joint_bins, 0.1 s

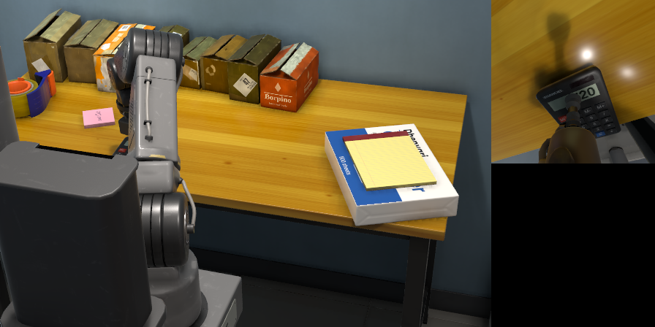R joints -17 56 18 71 -22 53 52, 602 276 26, 7 -1 -100, -21 -98 0, 0. Torso joints 393. Base. Camera -871 -466 1001, 80 26 -54, 30 -95 -3

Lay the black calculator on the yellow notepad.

132 120 129 131 130 132 124 0 128 128 128 128
